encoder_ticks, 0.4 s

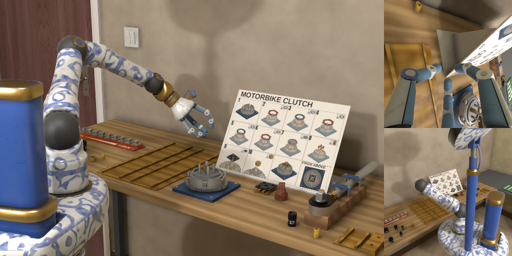R joints -25 53 -57 95 -4 28 137, 584 -303 122, 14 -72 -68, -83 -46 32, 29, tips 0 -23 147, 20 12 147, -19 11 146. Torso joints 537. Base. Camera -1280 -765 693, 92 25 -28, 26 -96 0
1765,2649,1398,3133,2000,2364,3605,29,0,-23,147,20,12,147,-19,11,146,537,0,0,2048

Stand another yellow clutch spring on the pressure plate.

1894,2725,1480,2976,1984,2248,3498,30,0,-23,147,19,11,147,-19,11,146,537,0,0,2048
